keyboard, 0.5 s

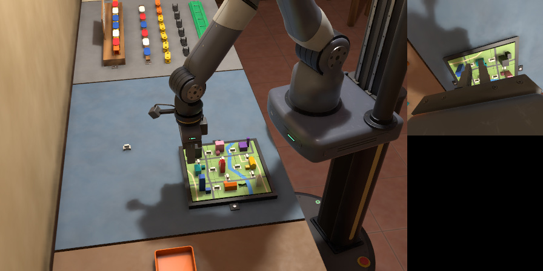R -40 827 899, 0 100 -1, -16 1 99, 18. Base. Camera 1768, 0 64 76, 100 1 0

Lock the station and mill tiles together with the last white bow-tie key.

> a112 f24 w75 q1
